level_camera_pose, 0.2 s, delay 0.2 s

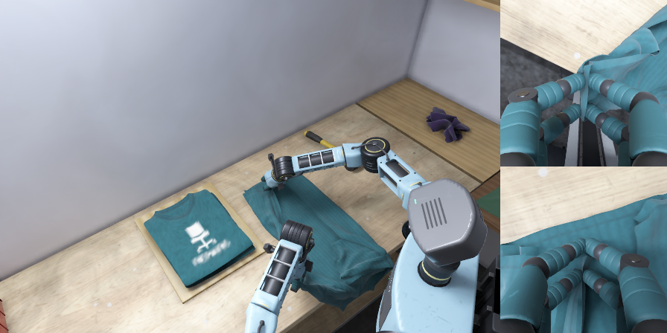R 28 1135 1037, -22 86 45, 93 5 35, 0, tips 19 -3 131, 19 6 133, -19 6 130, -19 -7 130. L 77 1008 542, 0 100 0, 47 0 88, 0, tips 18 10 129, 19 -6 127, -19 -9 128, -19 7 128. Base. Camera 2049, -3 71 71, 100 5 0
R507784509478586545593505535000t500500500i500500500m500500500r500500500 L519752386500600500547500588000t500500500i500500500m500500500r500500500 B500500500

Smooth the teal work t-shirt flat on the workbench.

R506780509477586546592504538000t500524483i500463472m500470479r500532478 Lt500481490i500524485m500526484r500474484
